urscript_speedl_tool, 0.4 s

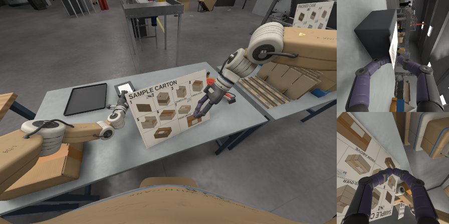R 121 390 291, -45 87 -18, -12 -26 -96, 0, tips 0 -7 145, 0 6 146. L -271 513 541, -5 17 98, -1 -99 17, 16, tips 0 17 145, 0 -16 145. Base. Head 0 52. Camera 590, 0 79 61, 100 0 0

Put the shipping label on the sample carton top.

speedl(in_tool([0.000, 0.000, 0.000, 0.00, 0.00, 0.00]), a=5) # right
rq_move(255) # right
set_thumb([0.000, 0.000, 0.000]) # right
set_index([0.000, 0.000, 0.000]) # right
speedl(in_tool([0.000, -0.002, 0.011, 0.00, 0.00, 0.00]), a=5) # left
rq_move(237) # left
set_thumb([0.000, -0.011, 0.002]) # left
set_index([0.000, 0.012, 0.001]) # left
set_base([0.000, 0.000, 0.000])
set_head([0.00, 0.00])
